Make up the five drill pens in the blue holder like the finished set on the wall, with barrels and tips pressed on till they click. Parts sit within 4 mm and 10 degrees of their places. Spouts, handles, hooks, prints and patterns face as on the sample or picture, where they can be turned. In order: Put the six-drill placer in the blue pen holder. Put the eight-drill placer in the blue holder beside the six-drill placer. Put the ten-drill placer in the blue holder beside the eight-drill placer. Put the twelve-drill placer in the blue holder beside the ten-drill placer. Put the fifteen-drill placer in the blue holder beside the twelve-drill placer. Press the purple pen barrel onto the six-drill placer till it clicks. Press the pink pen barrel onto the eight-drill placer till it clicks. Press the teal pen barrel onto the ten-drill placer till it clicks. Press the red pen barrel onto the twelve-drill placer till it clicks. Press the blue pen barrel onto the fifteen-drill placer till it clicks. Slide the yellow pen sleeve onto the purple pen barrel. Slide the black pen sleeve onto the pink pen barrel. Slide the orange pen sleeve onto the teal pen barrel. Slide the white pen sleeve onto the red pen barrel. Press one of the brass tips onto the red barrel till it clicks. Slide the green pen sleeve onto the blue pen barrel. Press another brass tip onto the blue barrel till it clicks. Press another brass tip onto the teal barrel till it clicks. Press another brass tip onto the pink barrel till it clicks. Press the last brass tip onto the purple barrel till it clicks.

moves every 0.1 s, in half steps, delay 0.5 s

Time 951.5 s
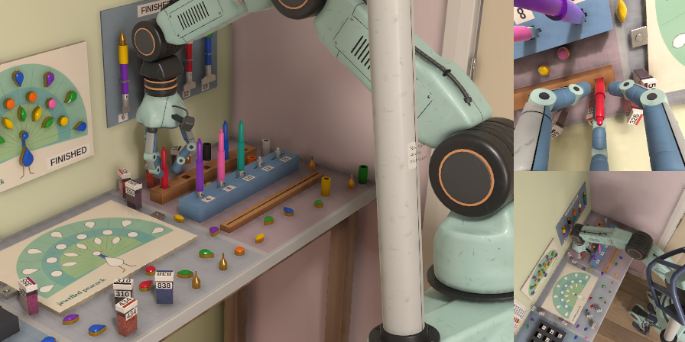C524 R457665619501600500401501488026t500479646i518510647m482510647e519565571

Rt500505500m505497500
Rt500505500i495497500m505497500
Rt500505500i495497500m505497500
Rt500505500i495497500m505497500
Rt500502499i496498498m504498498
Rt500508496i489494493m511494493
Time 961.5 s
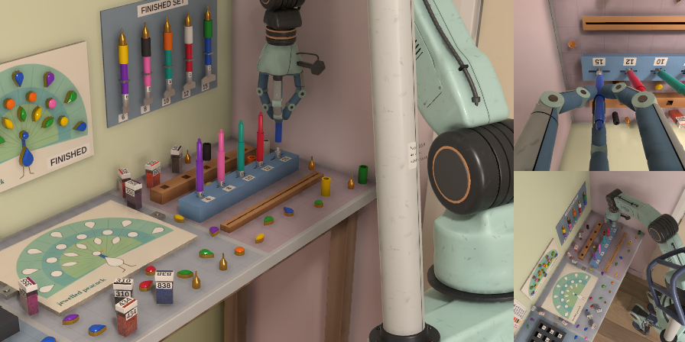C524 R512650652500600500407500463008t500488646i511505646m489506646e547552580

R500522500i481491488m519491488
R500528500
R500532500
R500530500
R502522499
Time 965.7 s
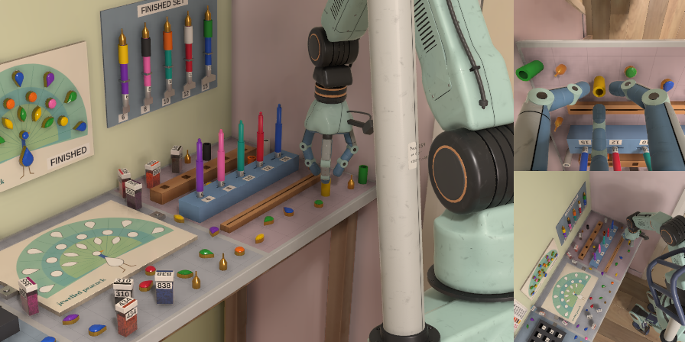C524 R535669625500600500407500463029t500478646i519511646m480511646e555541570

hold
Rt500504500i496498500m504498500
R502500499
Ri496498500
Rt500504500i496497500m504498500
Ri496497500m504498500
Rt500504500i496497500m504498500
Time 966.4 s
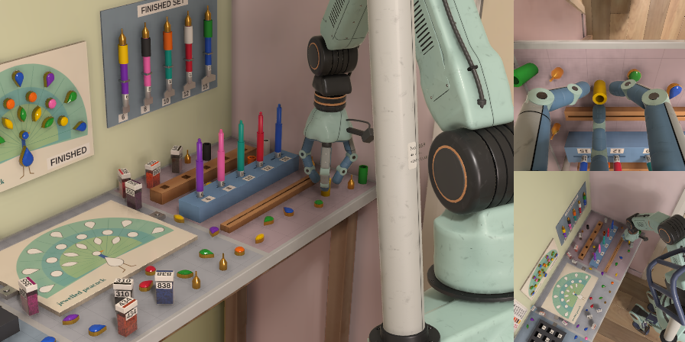C524 R535672625500600500407500463029t500478646i519511646m480511646e554543572

Rt500504500i496498500m504498500
Rt500501500i497499499m502499499
Rt500504498i493496496m507496496
Rt500508496i489493493m511493493
R499488498t500509495i488493493m512493493
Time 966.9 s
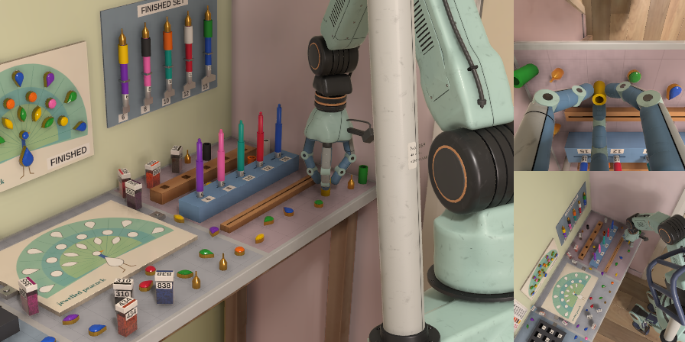C524 R535672625500600500407500463017t500484646i514508647m485508646e554543572

R496464498i489494494m511494494
R482448495
R463444486t500508496
R442442480i490493494
R428442477
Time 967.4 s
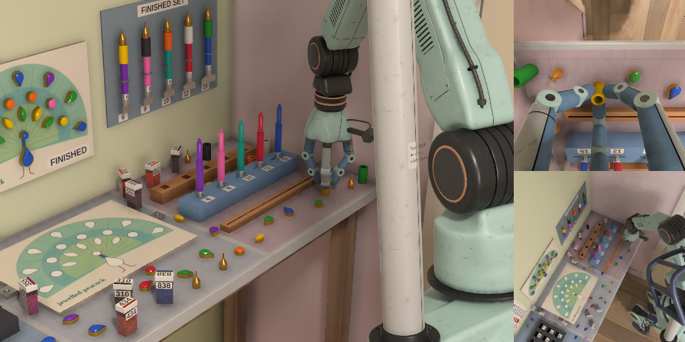C524 R535672625500600500407500463013t500485646i512507646m487507646e554543572

R424444475
R424444475
R426442477
R427440475
R427438475
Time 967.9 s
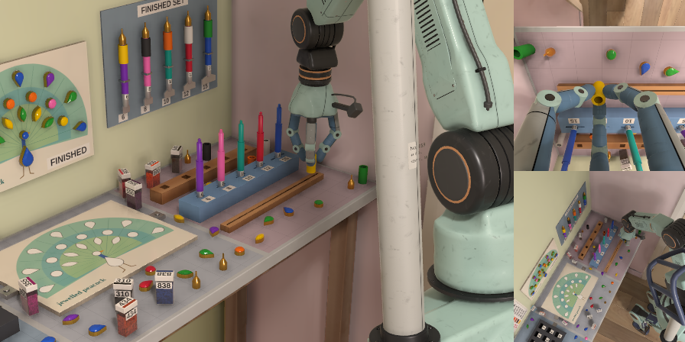C524 R525658622500600501407501463012t500485646i511507646m488507646e554538564

R427436475
R427440475
R424446475
R423462476m510493494
R426486477
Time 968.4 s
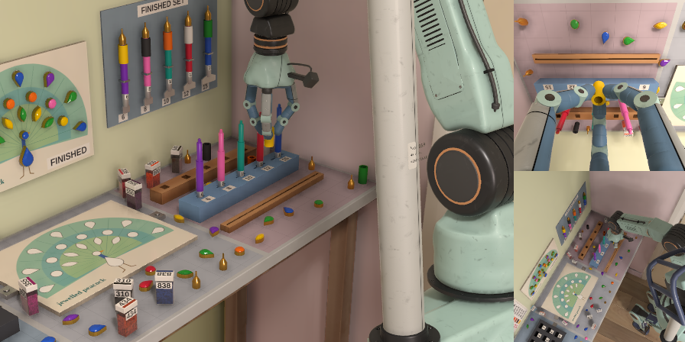C524 R504641615501600500407501463012t500485646i512507646m488507646e552535556

R437506479
R457520485
R476520492
hold
hold
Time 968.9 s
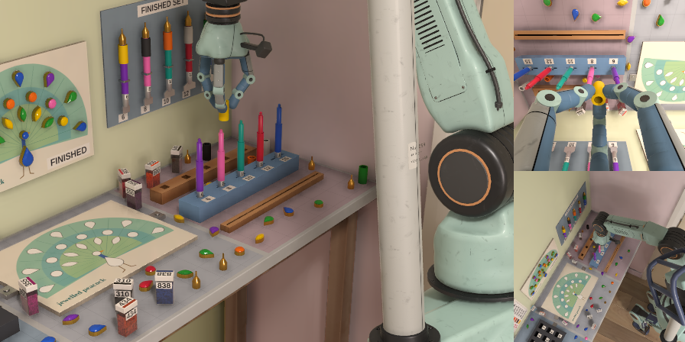C524 R483627608501600500407501463012t500485646i512507646m488507646e546536554

hold
R499512498
R496524498499500498500
R496524498
R499520498
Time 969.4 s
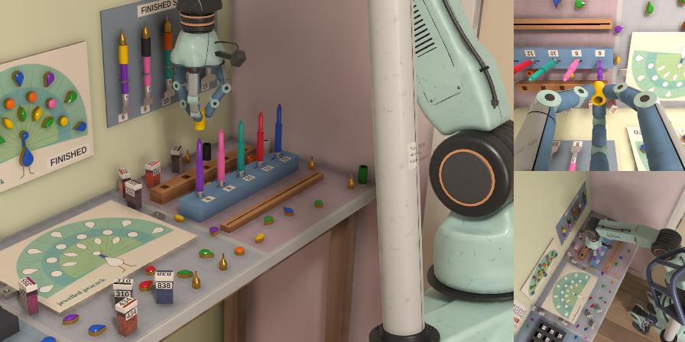C524 R475631605500600500407500463012t500485646i512507646m488507646e540539555

R502518499
R501516502
R501516502
R500520500
R500528500i491493494m509493495
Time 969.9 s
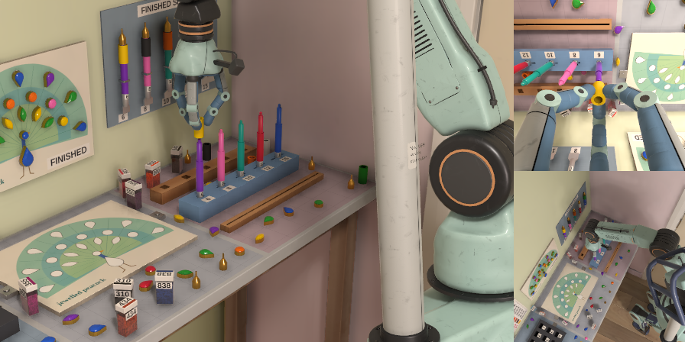C524 R474635605501600500407501463012t500485646i512507646m488507646e539540556

R500534500
R500534500
R500530500
R500524500
R500518500
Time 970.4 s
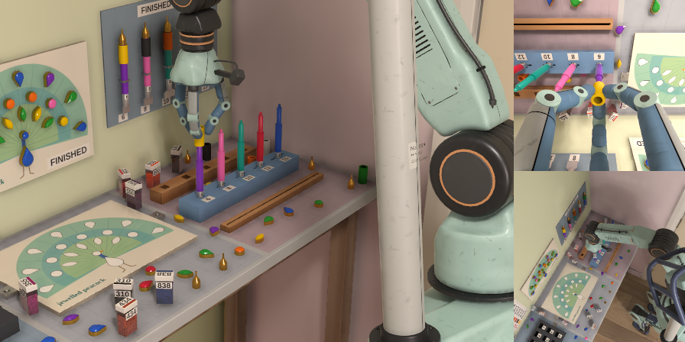C524 R474640605501600500407501463012t500485646i511506646m488507645e538541557

hold
R500502500
hold
hold
R500500500t500507497i493495497m507495497
